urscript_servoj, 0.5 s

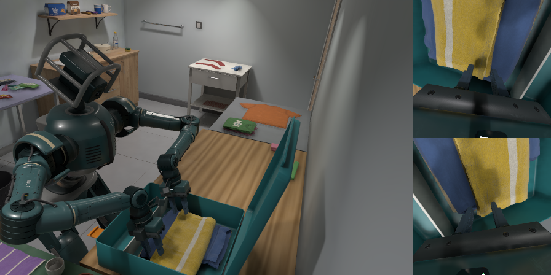R joints 98 52 -107 118 -109 70 -19, 461 -195 861, 32 2 -95, 95 0 32, 39. L joints 86 22 -93 107 -113 83 -3, 453 23 860, 31 -3 -95, -95 0 -31, 39. Torso joints 323. Base. Camera 812 -827 1646, -28 85 -45, 93 35 9
servoj([1.7064, 0.8989, -1.8659, 2.0641, -1.8953, 1.2245, -0.3376]) # right
rq_move(164) # right
servoj([1.5076, 0.3840, -1.6312, 1.8723, -1.9686, 1.4561, -0.0531]) # left
rq_move(165) # left
set_torso([0.323])
set_base([0.000, 0.000, 0.0000])

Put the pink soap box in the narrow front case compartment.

servoj([1.7625, 0.9070, -1.8141, 2.0672, -1.6804, 1.3402, -0.4036]) # right
rq_move(157) # right
servoj([1.5424, 0.3803, -1.5583, 1.8699, -1.7753, 1.5393, -0.0816]) # left
rq_move(156) # left
